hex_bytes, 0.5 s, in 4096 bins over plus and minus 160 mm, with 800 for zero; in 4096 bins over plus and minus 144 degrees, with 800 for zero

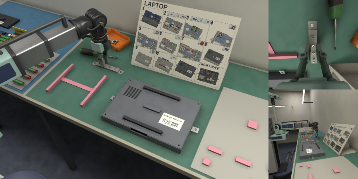R -187 789 901, 0 100 0, 48 0 88, 16. Base. Camera 820, -4 74 67, 100 6 0

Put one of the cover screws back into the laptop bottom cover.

80180080E8027FD801FFF800800800
